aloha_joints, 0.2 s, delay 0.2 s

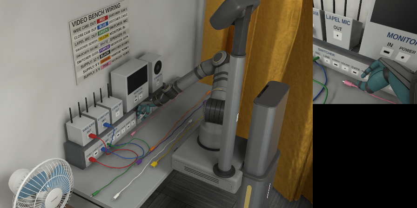R joints 77 58 57 118 11 3 -42, 497 -57 91, 9 50 -86, 99 -9 6, 4, tips 13 27 104, 14 51 104, 5 37 61. Torso joints 590. Base. Camera -455 1285 1174, 46 -72 -52, -84 -54 0
[1.352, 1.015, 1.001, 2.056, 0.191, 0.049, -0.735, 0.05, 0.013, 0.027, 0.104, 0.014, 0.051, 0.104, 0.005, 0.037, 0.061, 0.590, 0.000, 0.000, 0.000]

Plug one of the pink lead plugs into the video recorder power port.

[1.391, 1.215, 0.976, 1.961, 0.190, 0.104, -0.743, 0.14, 0.013, 0.022, 0.105, 0.013, 0.056, 0.106, 0.005, 0.037, 0.062, 0.590, 0.000, 0.000, 0.000]
